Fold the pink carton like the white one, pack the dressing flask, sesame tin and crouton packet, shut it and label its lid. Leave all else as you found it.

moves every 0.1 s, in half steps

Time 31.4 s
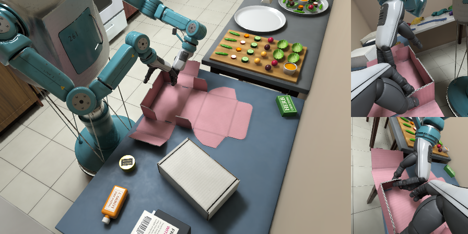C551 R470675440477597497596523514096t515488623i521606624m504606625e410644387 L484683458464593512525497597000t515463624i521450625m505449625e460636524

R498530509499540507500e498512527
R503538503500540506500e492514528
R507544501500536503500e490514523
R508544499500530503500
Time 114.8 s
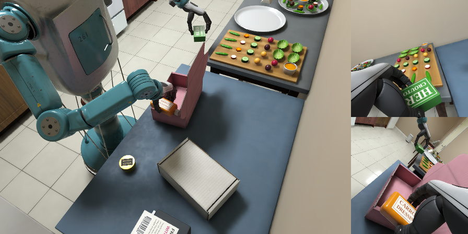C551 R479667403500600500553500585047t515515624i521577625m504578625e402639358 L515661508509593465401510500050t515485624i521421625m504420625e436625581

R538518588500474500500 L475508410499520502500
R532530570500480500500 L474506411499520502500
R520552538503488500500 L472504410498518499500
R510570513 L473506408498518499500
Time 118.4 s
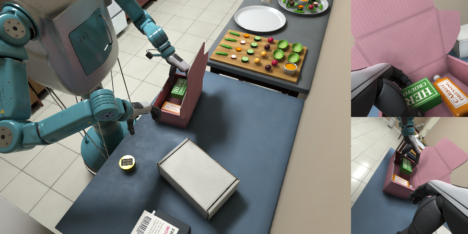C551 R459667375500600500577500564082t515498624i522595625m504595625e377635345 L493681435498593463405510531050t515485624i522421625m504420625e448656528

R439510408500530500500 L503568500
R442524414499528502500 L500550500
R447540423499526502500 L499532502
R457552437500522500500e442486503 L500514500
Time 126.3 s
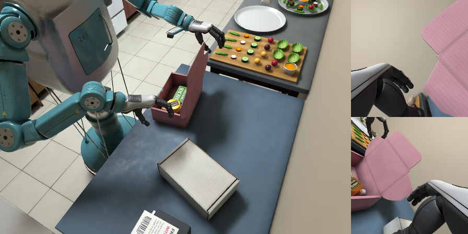C551 R476655375542591496590459516072t516503624i522591626m504590625e369646355 L529651463554577465431564535046t515484625i521423625m504422626e451647550

R559488490511528475500
R558488491512528474500
R558486491514528475500
R551488493511526478500
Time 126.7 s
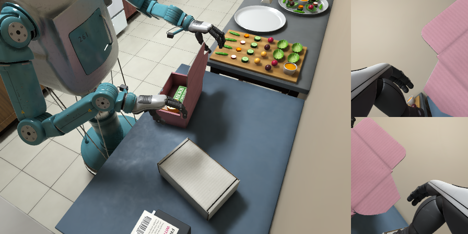C551 R489652373557582494582443493072t516503624i522591626m504590625e376656368 L529651463554577465431564535046t515484625i521423625m504422626e451647550

R542490494509520481500 L500500503
R527494497506514487500
R513498498
hold
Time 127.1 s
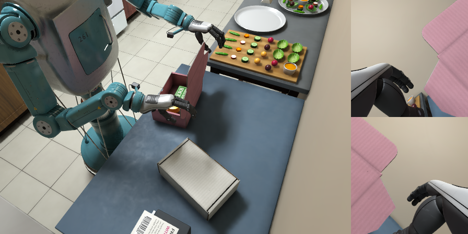C551 R496651372564577492575436482072t516503624i522591626m504590625e381660377 L529651464554577465431564535046t515484625i521423625m504422626e451647550

R500500500
hold
R504500501t500505500i500495500m500495500 L504500495
R513500503t500511500i500490500m500489500 L509500489
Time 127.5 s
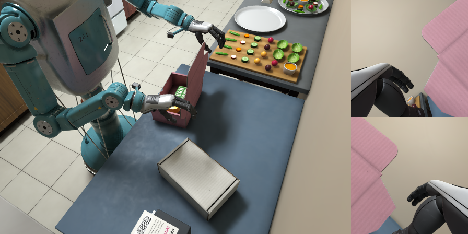C551 R496650372564577492575436482068t516505624i521588626m504588625e381660377 L530651463554577465431564535046t515484625i521423625m504422626e451647550

R519500506t500512500i500489500m500488500 L512500484
R520500507t500501500i499500500m500499500 L511500481
R520500507t500505500i499497500m500499500 L513498482
R520500507t499502500i500496500m500497500 L513500482
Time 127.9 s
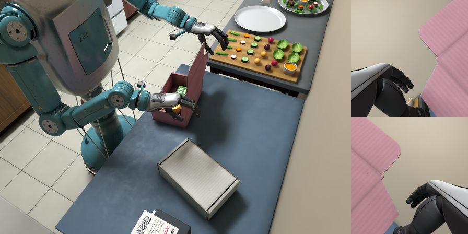C551 R501651373563577492575436482054t516513625i521582626m504582626e385659379 L533651459554577465431564535046t515484625i521423625m504422626e453647546

R518500510i500496500 L507500482
R514500515i500499500m500499500 L499500480
R504502517t500507499i500496499m500498499 L490500484
R493502518t500501500i500498500m500499500 L484502491
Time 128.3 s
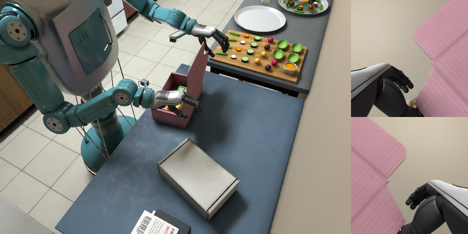C551 R503651376564577492575436482045t515518624i521577625m504578625e388660381 L532651456554577465431564535046t515484625i521423625m504422626e454648542

R482504518t500503500i500497500m500498500 L476504498
R475504520t501498500i500501500m499500500 L466504503500498500500
R469504526t503498500 L459504502e478510510
R468504534t504497500m500501500 L453504496e478512507
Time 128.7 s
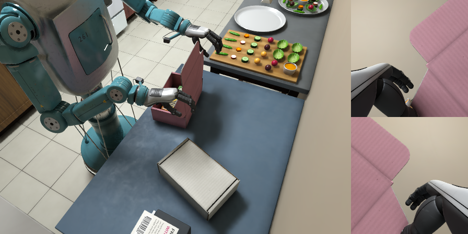C551 R497651380564577491575436482045t510517624i521577625m504577625e384661383 L525651456554577466431564535046t511484624i521423625m504422626e451650544

R472502545t506498501 L449502485t504500500e476516498
R478502553t508499501e483510525 L448502474t507500500e477520483
R486502544t509500501e488506514 L461500475t508499500
R495504522t507500500e495504506 L482502484t508499500
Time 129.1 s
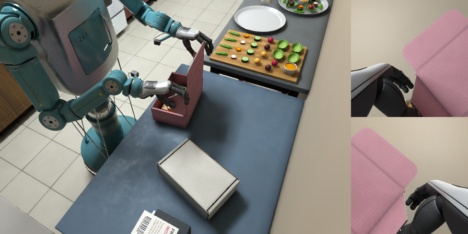C551 R493651389564577492575436482047t516515625i521577625m504578625e380663387 L516651453554577466431564535046t514484624i521423625m504422626e447653542

Rt505501500 L495502493
hold
Rt502501500
Rt501501500
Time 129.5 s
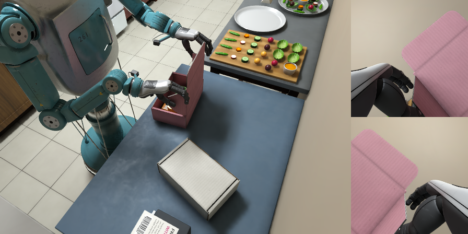C551 R493651389564577492575436482047t518515624i521577625m504578625e380663387 L516651452554577466431564535046t517483624i521423625m504422626e447654542

hold
R502502507505502504500t500502500e508498499 L500502494498502506500t501500501
R506504518515502513500e522494493 L497504482496502520500
R507506522527502518500t499502500e532492491 L497506476492502530500t500500501
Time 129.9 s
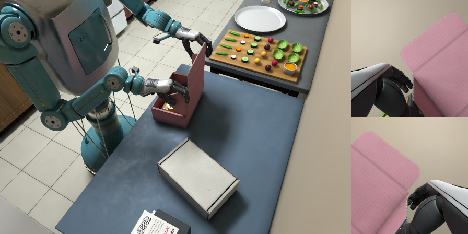C551 R493652392559581497578442477046t517516624i521577625m504578625e382663387 L515652450546581463426558534046t517484625i521423625m504422626e448653541

R508506518532504517500e533488483 L497508479488500535500
R508506512535502517500e529486475 L499506483484500537500
R511504509535496517500t501500500 L502504486484504537500
R510506506534490516500 L503506487486510535500t501500500
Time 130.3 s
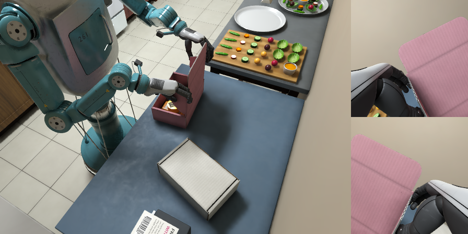C551 R495654395548586519585460466045t514517624i521577625m504578625e388660382 L514654446523586454414540531046t515484625i521423625m504422626e453651537

R509506505534486513500 L505506491485514532500t501500499
R506504502526490509500t502499500 L502504494488510524500
R504500501513494506500 L501500496492504512500
Rt503499500
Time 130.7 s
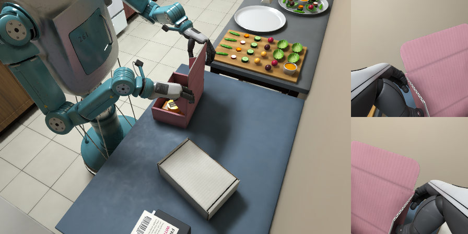C551 R495654396541585534589471466046t514516624i521577625m504578625e391658379 L514654445508584447411530534046t514484624i521423625m504422626e456649538

R500500500 L500500500499500502500
Lt503499500
hold
Rt503499501
R492506503504498493500 L492506503495504496500
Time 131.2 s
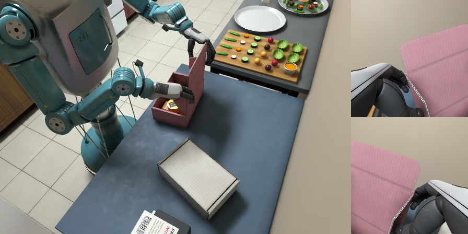C551 R495654396541585534589471466046t515517624i521577625m504578625e391658379 L514654445507584447411529534046t515484624i521423625m504422626e456649538

R478516507506496481500 L479514509486508488500t503499500
R467522511501494472500 L470522514482510482500
R464522514492494469500 L465524513484508476500
R469524515488496471500 L468524512488504471500
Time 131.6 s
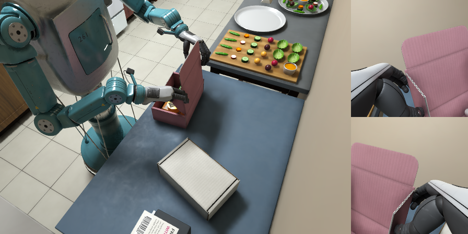C551 R490658398553577536584456470046t516516625i521577625m504578625e378661380 L509658447514577438417544536046t516483624i521423626m504422626e447652546

R471526515486496470500 L470526511489504470500
R473528513486496470500t501499499 L472530508491504468500
R475532510485496471500 L475534508491504468500t501501501
R478536510485496471500i500498500 L476536506492502469500
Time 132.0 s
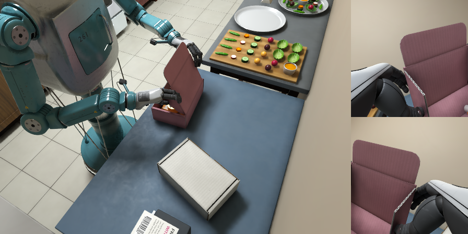C551 R485663400568567530573436478047t516516624i521579625m504578625e365662382 L504663449529567432431564534046t516483624i521421626m504422626e434656549

R482538508485496471500 L479536506492502469500t500501501
R488530505484490481500 L488530505498510477500
R495516496482480500500t500500501i500497500 L500516506512520489500i500503500
R502506489489480519500 L509506505522520505500
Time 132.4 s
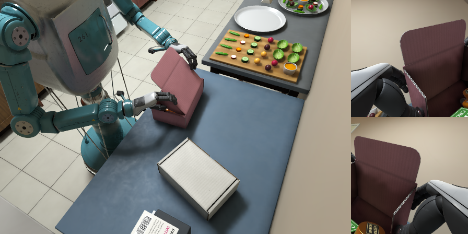C551 R482668401574561528566425492048t516515624i521579625m504578625e361659375 L501668450534562429445574539047t515484625i521421626m504422626e432655552

R505504488502486531500 L512506505520514523500
R507504492511494536500t500501500i500497500 L510506501517508533500t500500499
R507506495514496539500i500497500 L511506499516504537500i501503499
R507506495513496537500i500496500 L510508501516504537500
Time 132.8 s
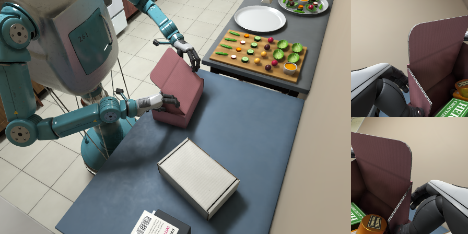C551 R483669400555575536582443494047t516516625i521579625m504578625e367653363 L503669450515576436435556552047t516484624i521422626m504422626e448643558

R504508495513496535500t499500500 L506508502514504533500
R500508497511498530500 L500508503512502529500
R494508500509500526500i500496500 L495508503512500526500i499503500
R495508503509500523500 L495508503512500523500
